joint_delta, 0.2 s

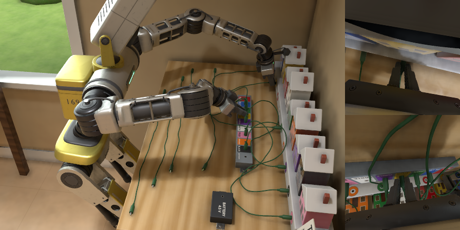R joints 101 -5 -116 93 -139 61 103, 500 132 48, 74 26 -62, -34 94 0, 11. L joints 99 42 -114 62 -94 64 -158, 621 382 37, 32 20 -93, 0 -98 -21, 11. Torso joints 302. Base. Camera 417 -1077 951, -12 78 -61, 99 14 -2

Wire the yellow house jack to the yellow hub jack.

R484495491482511483488489 L490486505470504488485489 T499 B500500500
